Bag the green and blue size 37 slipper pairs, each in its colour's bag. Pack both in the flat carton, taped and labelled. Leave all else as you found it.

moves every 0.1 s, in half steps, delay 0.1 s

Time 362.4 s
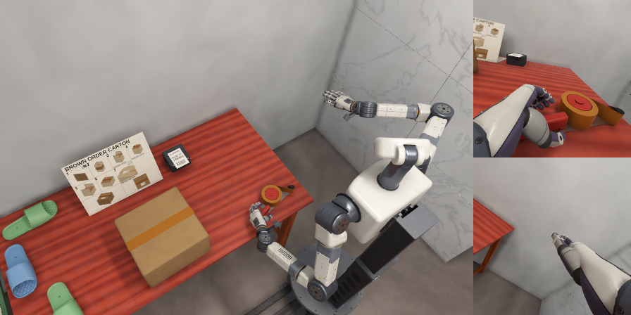C556 R630847553483595526449469580030t555604575i527644597m504654602r482645598l460623585e734807510 L539913445544560567572522434063t515492624i521415625m504415625r487414621l472412609e588874337

L489404481
L485408486497498501500t500492500i500506500m500506500r500506500l500505500
L465434503487492505500t500486500i500512500m500512500r500512500l500511500
L440464522475486510500t500486500i500512500m500512500r500512500e447508516
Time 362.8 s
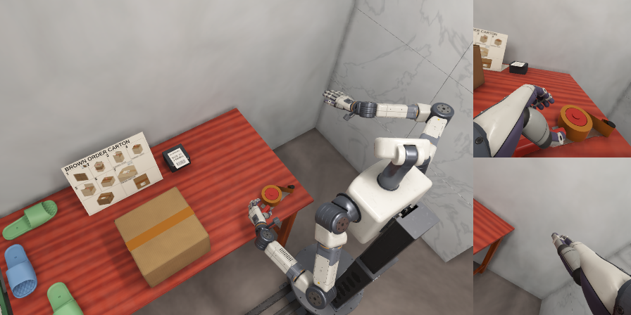C556 R630847553483595526449469580030t555604575i527644597m504654602r482645598l460623585e734807510 L536896442543561566572521434057t515489624i521417625m504417625r487417621l473415610e582869330

L429482531471482513500t500499500i500501500m500501500r500506500
L426486528471478514500t501492499i500504499m500502499r500505500l500505500
L434486521470476516500t500498500i500504500m500504500r500503500l500503500
L437484515471474517500i500505500m500505500l500504500
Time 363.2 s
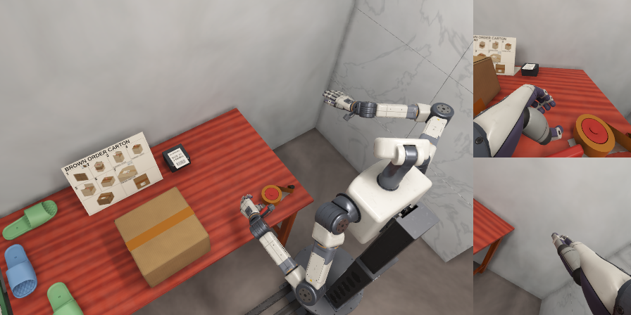C556 R630847553483595526449469580030t555604575i527644597m504654602r482645598l460623585e734808510 L522892446529577557578515440039t515479624i521425625m504425625r487428621l473425610e574874339

L438484512474474521500i500499500m501500500
L437486509476474522500t501486497i500506499m500503499
L440488508477474524500t500499500i500501500m500501500
L444488506479474525500t501492499i500505500m500504500
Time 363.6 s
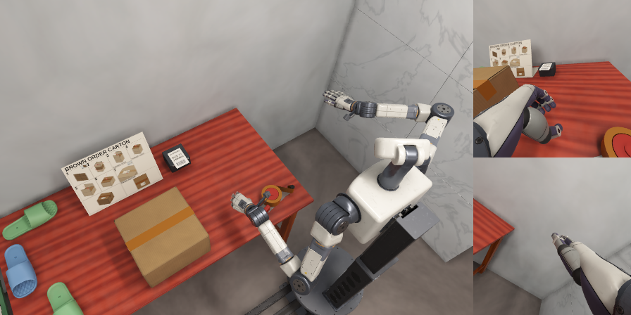C556 R630847553483595526449469580030t555604575i527644597m504654602r482645598l460623585e734808510 L509890448509588546586517452027t515472623i521430625m504429625r488429621l473427610e571879351

L446488500482474527500t499507502i500498501m500500501
L448488497484474528500
L450490493486476529500m500499500
L451488491487476531500t500502500
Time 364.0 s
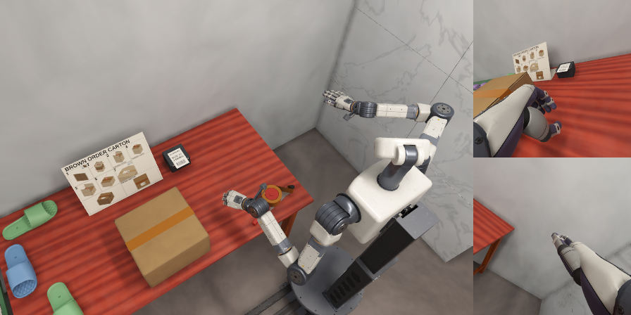C556 R630847553483595526449469580030t555604575i527644597m504654602r482645598l460623585e734808510 L497888448485593535589527465031t515476624i521430626m504430626r488429621l473427610e571882360

L453488488488478534500
L456490485489480535500
L457492479491482536500
L459492475493482537500e516502499
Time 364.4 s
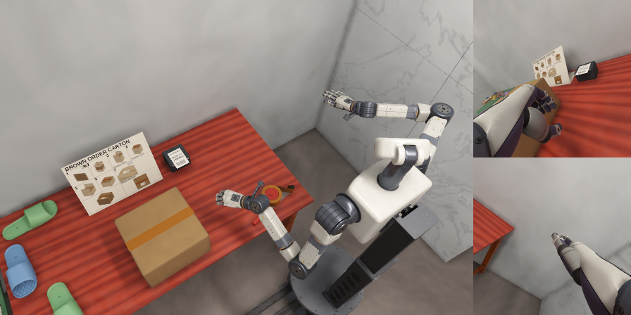C556 R630847553483595526449469580030t555604575i527644597m504654602r482645598l460623585e734808510 L487885445461589524586545475032t515476624i521430626m504430625r488429621l473427610e575884365

L461492470495484538500e510498485
L462490468497488538500e513498482
L464492464496490540500e517498479
L466492461496492540500e513496478
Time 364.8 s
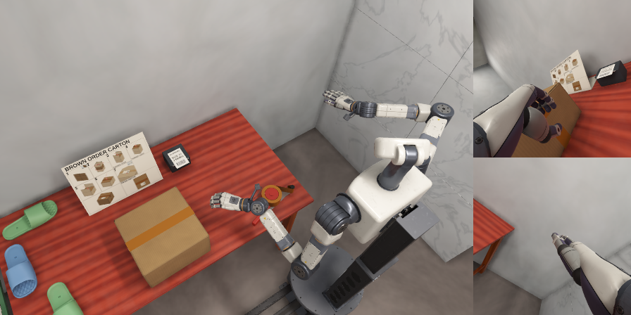C556 R630847553483595526449469580030t555604575i527644597m504654602r482645598l460623585e734808510 L478883439437576516574565481032t515477624i521430626m504430625r488429621l473427610e577883362

L469492455496496540500e518496478
L469492451496498540500e517496475
L472494444495500542500e512490463
L477494444496502540500e503486457
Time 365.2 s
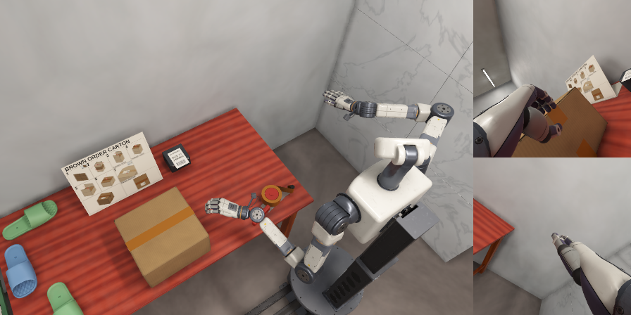C556 R630847553483595526449469580030t555604575i527644597m504654602r482645598l460623585e734808510 L471881429419557512554582481032t515477624i521430626m504430625r488429621l473427610e580882357

L486496462496504525500e502490470
L495498484499502511500
hold
hold
